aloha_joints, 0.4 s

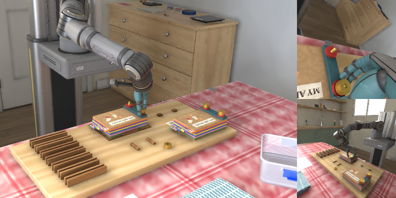R joints 35 89 74 54 -46 94 -118, 513 9 82, 1 1 -100, -68 73 0, 31, tips 12 17 105, 20 61 105, 6 61 105. Torso joints 564. Base. Camera 1417 -647 600, -73 56 -39, 59 81 4
[0.612, 1.550, 1.284, 0.945, -0.796, 1.637, -2.060, 0.39, 0.012, 0.017, 0.105, 0.020, 0.061, 0.105, 0.006, 0.061, 0.105, 0.564, 0.000, 0.000, 0.000]

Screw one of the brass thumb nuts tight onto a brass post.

[0.264, 1.522, 1.121, 0.694, -1.058, 1.958, -2.936, 0.38, 0.012, 0.017, 0.105, 0.020, 0.060, 0.105, 0.005, 0.061, 0.105, 0.564, 0.000, 0.000, 0.000]
